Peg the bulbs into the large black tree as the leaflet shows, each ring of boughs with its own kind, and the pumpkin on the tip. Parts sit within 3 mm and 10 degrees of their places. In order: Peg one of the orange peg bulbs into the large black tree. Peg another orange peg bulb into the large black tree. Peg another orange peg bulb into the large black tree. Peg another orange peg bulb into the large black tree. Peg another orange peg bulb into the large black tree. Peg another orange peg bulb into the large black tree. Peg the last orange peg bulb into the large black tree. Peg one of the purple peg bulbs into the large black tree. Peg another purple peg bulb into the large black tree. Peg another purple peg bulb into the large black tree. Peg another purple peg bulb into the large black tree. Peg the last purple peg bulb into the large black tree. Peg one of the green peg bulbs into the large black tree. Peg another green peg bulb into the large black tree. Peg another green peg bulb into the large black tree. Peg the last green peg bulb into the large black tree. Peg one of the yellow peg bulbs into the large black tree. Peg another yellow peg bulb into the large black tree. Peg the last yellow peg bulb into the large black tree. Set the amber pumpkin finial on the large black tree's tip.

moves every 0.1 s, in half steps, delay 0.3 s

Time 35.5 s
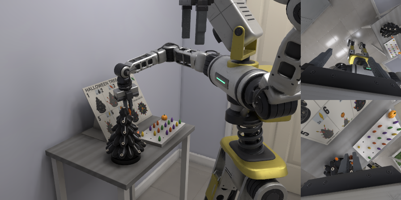C520 R470625563512598515585482550012e523557593 L527522424500600500486500599110e578500385

R433544430486470488500
R447558427486470488500
R459566429486472488500
R471562439491480491500
R482552451495488496500
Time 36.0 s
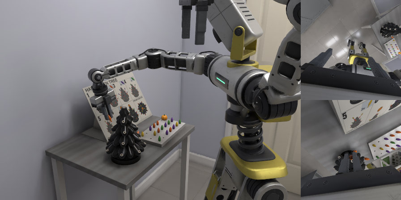C520 R451631548522597507566480572012e506562574 L527522424500600500486500599110e578499385

R495538472499494498500
R505526489
R506514498
R504508499
hold
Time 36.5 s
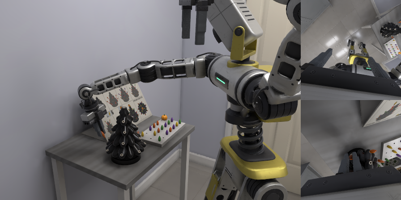C520 R446644535527596504555481582012e498572552 L527522424500600500486500599110e578499385

hold
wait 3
R504506499
R510512497
R510516497
R510514497
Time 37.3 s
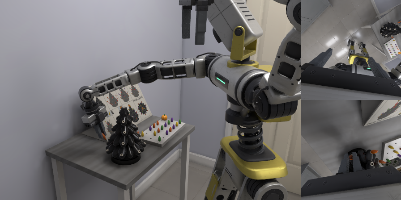C520 R447645535527596504555481581012e498573553 L527522424500600500486500599110e578499385

R510516497
R510516497
hold
R502502499
hold
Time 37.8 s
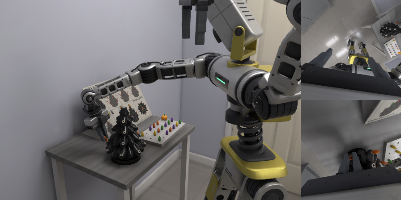C520 R449649534527596504555481581012e499575556 L527522424500600500486500599110e578500385

hold
R502502499500498500514
hold
R500500500
hold
hold
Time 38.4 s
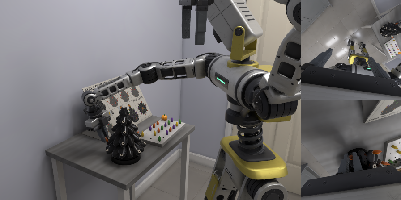C520 R450650534527596504554481582025e499575556 L527522424500600500486500599110e578500385

hold
R486478505
R473460510
R473456510
R484462509501500502500
R504454512501502504500
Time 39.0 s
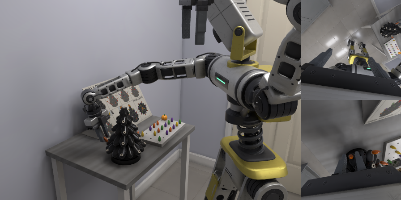C520 R447646535527596504554481582026e498573554 L527522424500600500486500599110e578499385

R526442519502502506500
R545430524503502510500
R556424526505502514500
R567426531506504515500e558448598
R574432538507504517500e567454593
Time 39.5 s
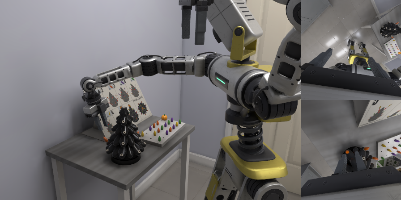C520 R449634538523597505556482581026e500567561 L527522424500600500487500599110e578500385

R583448546507504517500
R590466553504504516500
R594492558504504516500
R592514559507504517500
R588536560507504517500
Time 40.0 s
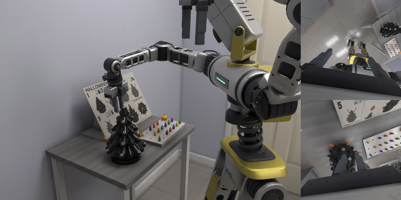C520 R468616548507599511560487579026e516555587 L527522424500600500486500599110e578500385

R582550559507504517500
R578560557507504517500
R574568555507504517500
R569572554506504518500
R566572551506504518500
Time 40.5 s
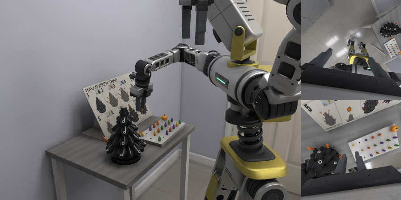C520 R491624564490598517565493576026e544560605 L527522424500600500486500599110e578500385

R559568544505502514500e583508502
R547560535504502509500
R528548522502502506500
R513538511
R502524503
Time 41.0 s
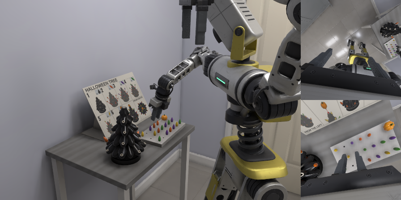C520 R510644578476594523568500573026e573565610 L527522424500600500486500599110e578500385

R500512500
R500504500e491494501
R500502500
hold
hold
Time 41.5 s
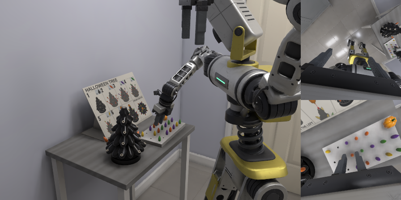C520 R511650579475594523568500573026e572564610 L527522424500600500486500599110e578499385

hold
R500522500
R500544500
R500546500
R500536500
R502522499
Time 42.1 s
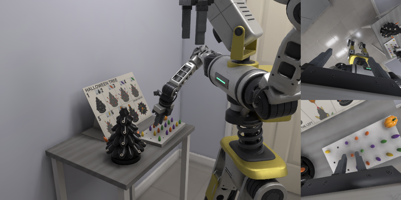C520 R511653579475594523568500573026e568564610 L527522424500600500486500599110e578499385

R500510500
hold
R500502500
R500500500501500502474
hold
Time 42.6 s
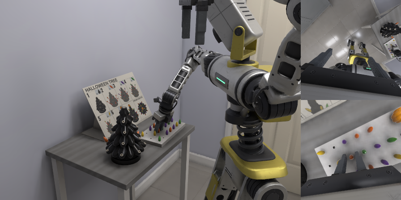C520 R511660579475594523568500573026e563565609 L527522424500600500486500599110e578499385

hold
hold
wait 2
R502478499
R500456500
R497444500500498497500
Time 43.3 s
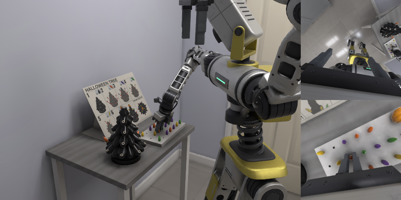C520 R511660579475594523568500573012e563565609 L527522424500600500486500599110e578499385

R490442497
R472440488501494494500
R452440481503492490500
R431440473505488486500
R421440468507486485500
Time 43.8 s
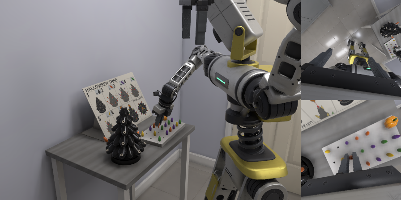C520 R511649579476594523568499574012e570563610 L527522424500600500486500599110e578499385

R417442466506484484500
R415444465504484485500
R415448460504484485500
R417452456506486484500
R418458451506486484500
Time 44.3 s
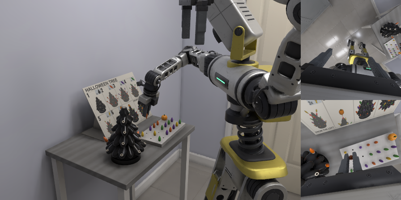C520 R490631571485596525557488582012e546563606 L527522424500600500486500599110e578499385

R416464445505484486500
R418474438505484486500e405482423
R424484432506484484500e410484412
R431498421506484484500e419490405
R439510416505484486500e428504399
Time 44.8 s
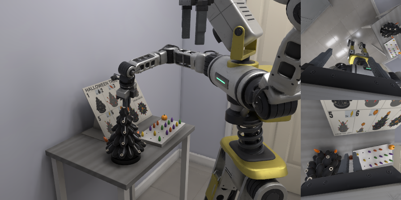C520 R468620558496596527542477588012e519559590 L527522424500600500487500599110e578499385

R450524413505484486500
R461538412505484486500
R473550411505484486500
R480558411504484485500
R486564416505486486500
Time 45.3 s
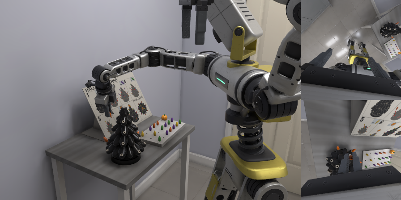C520 R453621538506595531526468591012e503559568 L527522424500600500487500599110e578499385

R492564424505488489500
R496556444503492493500
R502546464502494496500
R508534487
R511526502
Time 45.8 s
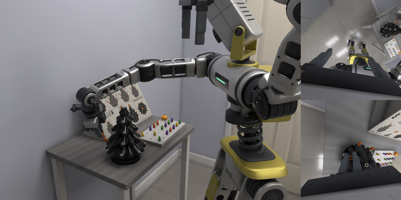C520 R447637514514592537508462592012e496571534 L527522424500600500486500599110e578499385

R507516507
R504510505499500498500
hold
hold
hold
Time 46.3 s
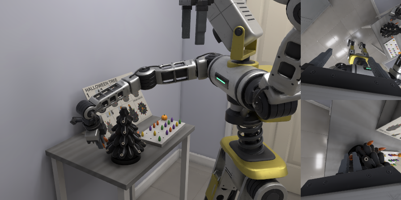C520 R449644511515591538506461592012e496574532 L527522424500600500487500599110e578499385

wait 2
R506506501
R510512503500500503500
R509514506
R507514507
R509516506
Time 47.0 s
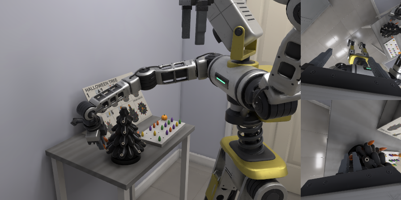C520 R450646512515591538506461592012e496575534 L527522424500600500486500599110e578499385

R509516506
hold
R503502500
hold
hold
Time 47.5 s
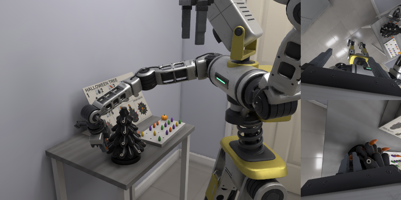C520 R452650513514592538506461592012e497576537 L527522424500600500486500599110e578499385

R500500500499500498514
hold
hold
hold
hold
hold
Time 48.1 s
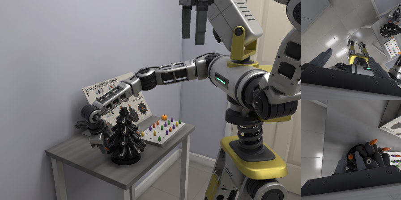C520 R452650513515592537506462592026e497576537 L527522424500600500486500599110e578499385

R489480491
R477460485
R476454483
R481460491
R492458513
R500450534498502501500
R509440557494504502500
